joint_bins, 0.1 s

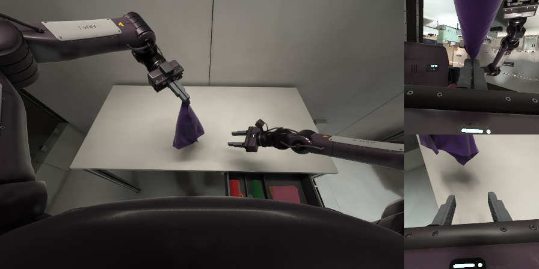R joints 76 68 -120 106 -2 19 -122, 461 -148 1060, 31 79 -53, 92 -39 -4, 54. L joints 110 24 -124 69 -61 94 -169, 474 56 1313, -66 -65 -37, 70 -71 0, 2. Torso joints 946. Base. Head 0 58. Camera 126 -2 1642, 53 0 -85, 0 -100 0

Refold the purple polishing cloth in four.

129 123 128 120 127 142 125 126 131 123 119 127 143 135 134 8 128 128 128 128 128 128
